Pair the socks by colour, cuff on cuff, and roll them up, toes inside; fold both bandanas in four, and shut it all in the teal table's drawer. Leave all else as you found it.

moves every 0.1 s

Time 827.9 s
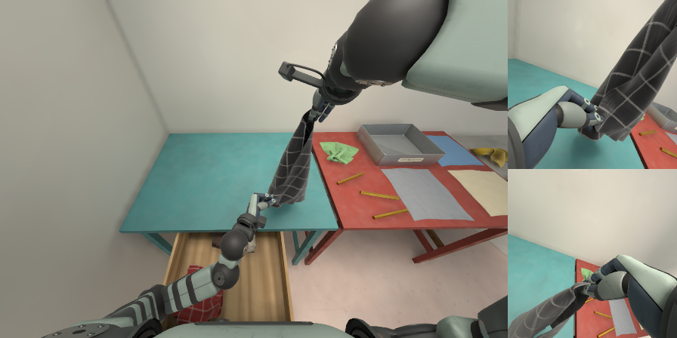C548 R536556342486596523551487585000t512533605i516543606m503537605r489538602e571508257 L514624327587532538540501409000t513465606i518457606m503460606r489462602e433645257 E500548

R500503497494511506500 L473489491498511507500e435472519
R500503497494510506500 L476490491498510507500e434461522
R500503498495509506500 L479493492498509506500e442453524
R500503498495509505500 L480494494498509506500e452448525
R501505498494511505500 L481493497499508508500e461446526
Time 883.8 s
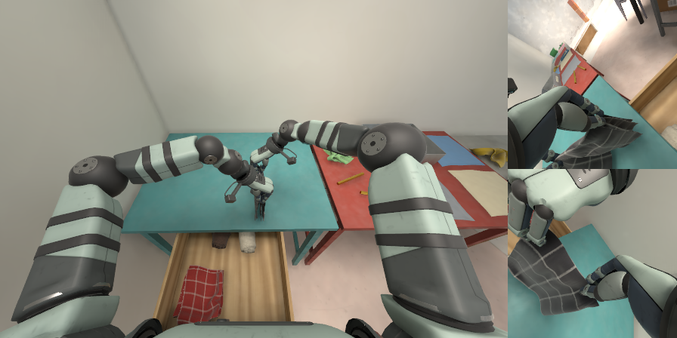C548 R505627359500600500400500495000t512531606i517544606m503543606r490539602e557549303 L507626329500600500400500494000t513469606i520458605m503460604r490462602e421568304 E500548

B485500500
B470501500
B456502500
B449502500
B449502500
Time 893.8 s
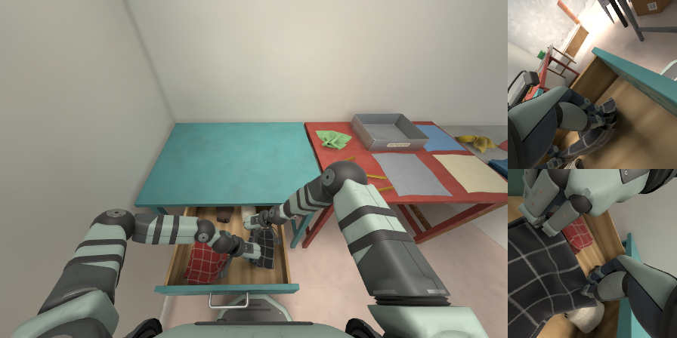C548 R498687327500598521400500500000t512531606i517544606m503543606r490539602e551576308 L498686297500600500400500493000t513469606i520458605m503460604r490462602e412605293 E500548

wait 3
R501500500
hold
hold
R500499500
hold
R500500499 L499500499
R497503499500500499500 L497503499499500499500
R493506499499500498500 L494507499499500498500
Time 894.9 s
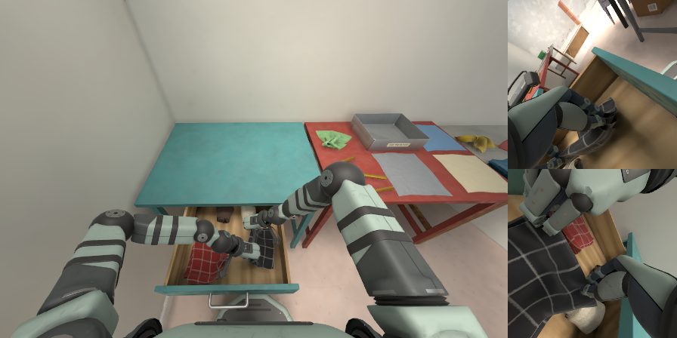C548 R497688327501598521400501500000t512531606i517544606m503543606r490539602e550577308 L497687298501600499400501494000t513469606i520458605m503460604r490462602e411605293 E500548

R491507499499500498500 L491508499499501498500
R491508499499500497500 L491508499499501498500
R491508499499500497500 L492508499500501498500
R492508499499501498500 L492508499500501498500
R492508499499500498500 L492508499499501498500
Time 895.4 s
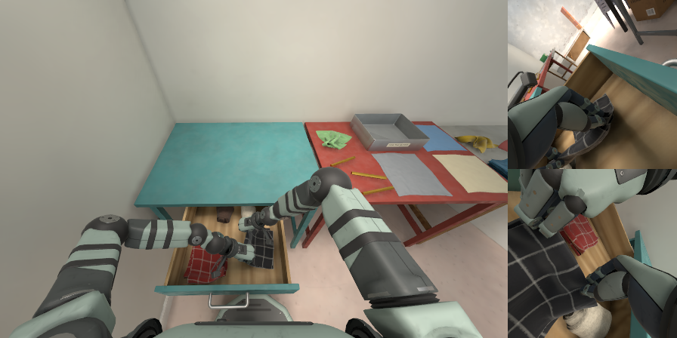C548 R493693327506598518400506501000t512531606i517544606m503543606r490539602e544581308 L492692298505600498400505495000t513469606i520458605m503460604r490462602e408606290 E500548

R492507499499500498500 L492508499499500497500
R491507499498500498500 L492509499500500497500
R492508499498500498500 L492508500500501498500
R492508499499500498500 L492508499499501498500
R492508499499501497500 L492508499499501497500e496506493
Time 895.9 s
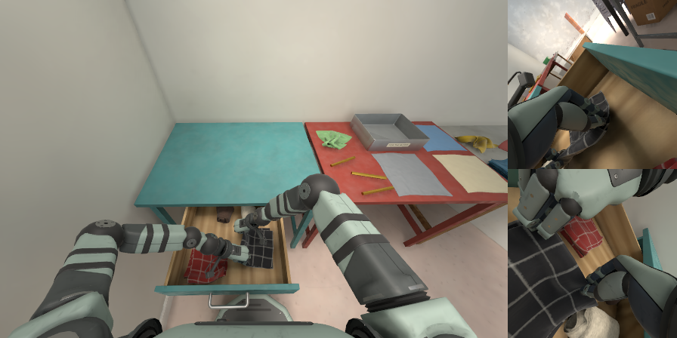C548 R489697327509598516400510500000t512531606i517544606m503543606r490539602e539586306 L488697298510600497401509497000t513469606i520458605m503460604r490462602e405608287 E500548

R492507499499501497500 L492508499499501497500
R492507499499500497500 L492508500499501498500
R492508499499500498500 L492508499499501498500
R492508500499500498500 L492507500500500497500
R492507499499500498500 L493507500500500497500
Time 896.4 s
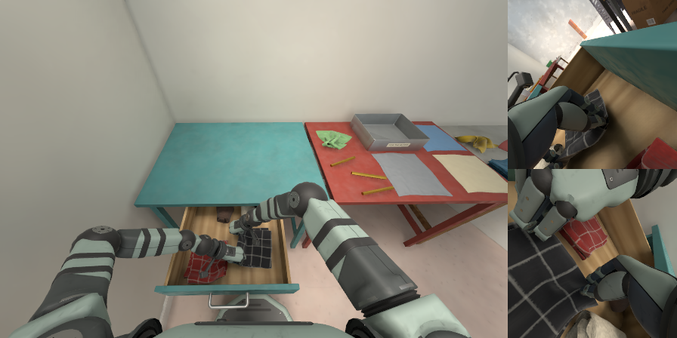C548 R484702327514598513401515500000t512531606i517544606m503543606r490539602e533591304 L483701298515599496401515498000t513469606i520458605m503460604r490462602e403610284 E500548

R493506499499500497500 L493507499499501498500
R493506499499500497500 L493507499499501498500
R493506500499501498500e496513495 L493507499499501498500
R493506499499501498500e497514495 L493507499499501498500
R494506500498500497500e494514493 L494507500500501497500
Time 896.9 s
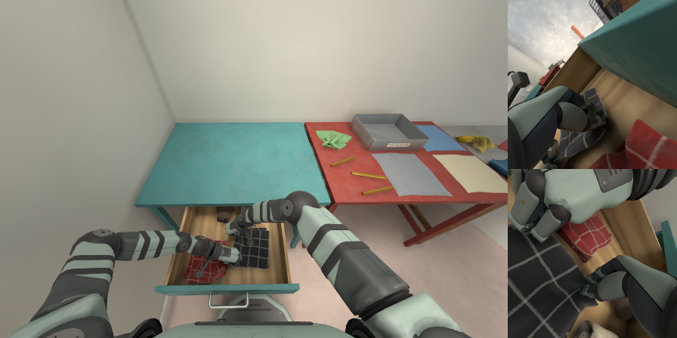C548 R479706327520597510402520501000t512531606i517544606m503543606r490539602e530596301 L479706298520598493402520500000t513469606i520458605m503460604r490462602e403612283 E500548

R492507499498500497500 L492507500500501497500
R491507499499500498500 L491506499499501498500
R494503499500500499500 L494504499
hold
hold
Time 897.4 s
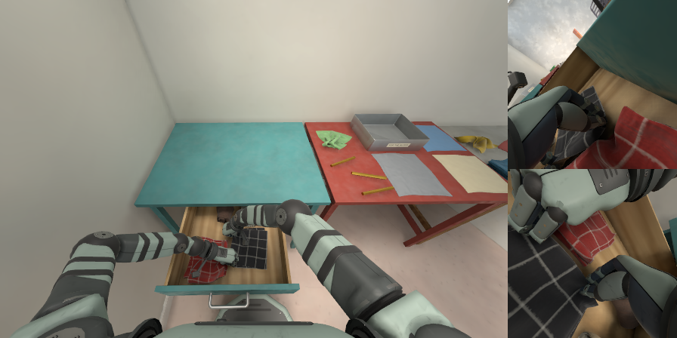C548 R476709327523597509403523500000t512531606i517544606m503543606r490539602e526601298 L476708298522597492403522501000t513469606i520458606m503460604r490462602e403613282 E500548

hold
hold
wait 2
R501500499t502519492i499489495m500495497r499501500 L501500499t502477491i497512495m500502499r500498500
R501501499t501507497i500499499m500503499r499508500 L501501499t500490495i498501498m500494500r499493500
R501501499t501493499i501514501m500513500r499516500 Lt499505498i499490500m500487501r499485500
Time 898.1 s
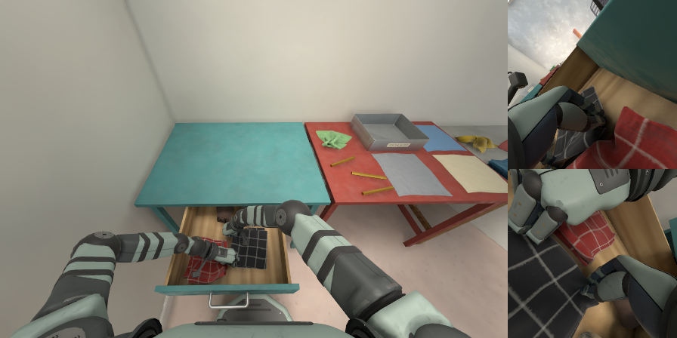C548 R476709327523597509403523500001t512532605i517545606m503545606r489543602e526602298 L476708298522597493402522500000t512468605i520458605m503457604r489458602e403613282 E500548

Rt501488499i501516500m501515499r500516500 L501500499t500511499i497484500m500485501r499483500
Rt500485500i501516499m501514500 Lt501514500i498482500m500485501r500488500
Rt500491500i500507499m500507500r501508500 Lt500509500i498489499m500492500r501492500
Lt500503500i499496500m500497500
Li500501500
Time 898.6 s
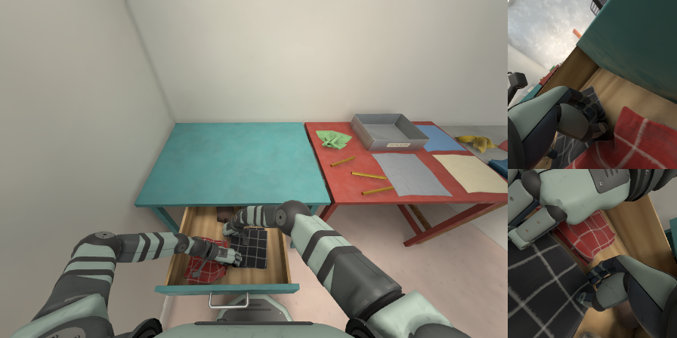C548 R476709327523597509403523500029t513519604i518560605m503560606r490560603e526602298 L476709298522597492402522501025t512479604i517442605m503442605r490442602e403613282 E500548

Ri500499500
hold
R501496499 L500497500
R500493499 L500493500
R500490499e503496505 L499490499
R500488498 L499489499
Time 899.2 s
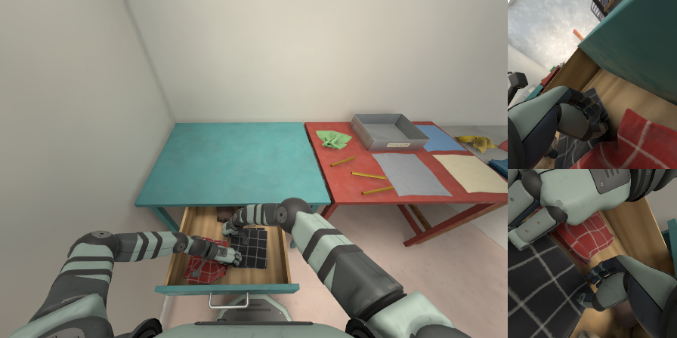C548 R476708327523597509403523500029t513519604i518559605m503560606r490560603e526600299 L476707298522597492403522501025t513479604i518443606m503442605r490442602e402611282 E500548

R500485500 L499486499
R499484499 L500484499
R499482499 L500482499
R500479499 L499480499
R500479499 L499479499e491490497
